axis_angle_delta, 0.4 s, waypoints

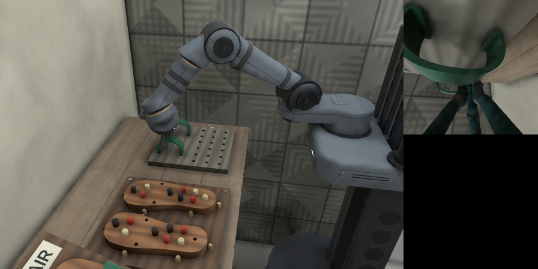R 642 -49 32, 16 -72 -68, 57 62 -53, 9. Camera 340 926 648, 15 -83 -54, -98 -17 0

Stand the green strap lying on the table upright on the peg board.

position: 0.0 0.0 0.0; rotation: -0.35 0.69 -0.64 0.1; gripper: 2.0
